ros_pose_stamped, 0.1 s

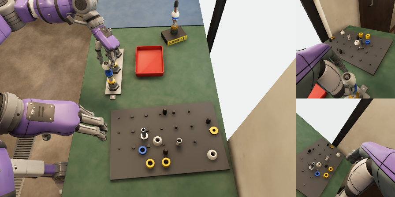R 417 -46 381, 0 0 -100, 100 0 0, 96, tips 15 -12 123, 21 106 124, 4 106 125, -13 107 122. L 474 316 167, -22 -27 -94, -76 65 0, 17, tips 16 -24 124, 15 -69 126, 7 -44 66, -10 -42 59. Base. Camera 558 -250 806, 6 51 -86, 98 -18 -4
right_pose: {position: {x: 0.4174, y: -0.0463, z: 0.3814}, orientation: {x: 0.707, y: 0.707, z: 0.001, w: 0.000}}
right_gripper: {position: 0.0960}
right_thumb: {thumb_x: 0.0149, thumb_y: -0.0120, thumb_z: 0.1231}
right_index: {index_x: 0.0211, index_y: 0.1056, index_z: 0.1242}
right_middle: {middle_x: 0.0040, middle_y: 0.1063, middle_z: 0.1253}
right_ring: {ring_x: -0.0125, ring_y: 0.1067, ring_z: 0.1216}
left_pose: {position: {x: 0.4739, y: 0.3157, z: 0.1673}, orientation: {x: 0.414, y: -0.893, z: 0.075, w: 0.158}}
left_gripper: {position: 0.0174}
left_thumb: {thumb_x: 0.0157, thumb_y: -0.0242, thumb_z: 0.1243}
left_index: {index_x: 0.0155, index_y: -0.0694, index_z: 0.1257}
left_middle: {middle_x: 0.0067, middle_y: -0.0438, middle_z: 0.0660}
left_ring: {ring_x: -0.0098, ring_y: -0.0423, ring_z: 0.0586}
base: {forward: 0.0000, left: 0.0000, turn_left: 0.000}

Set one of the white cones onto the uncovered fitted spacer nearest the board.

right_pose: {position: {x: 0.4175, y: -0.0462, z: 0.3813}, orientation: {x: 0.707, y: 0.707, z: 0.001, w: 0.000}}
left_pose: {position: {x: 0.4738, y: 0.3158, z: 0.1458}, orientation: {x: 0.414, y: -0.893, z: 0.075, w: 0.158}}
left_gripper: {position: 0.0028}
left_thumb: {thumb_x: 0.0154, thumb_y: -0.0310, thumb_z: 0.1228}
left_index: {index_x: 0.0162, index_y: -0.0629, index_z: 0.1246}
left_middle: {middle_x: 0.0067, middle_y: -0.0439, middle_z: 0.0659}
left_ring: {ring_x: -0.0098, ring_y: -0.0424, ring_z: 0.0585}
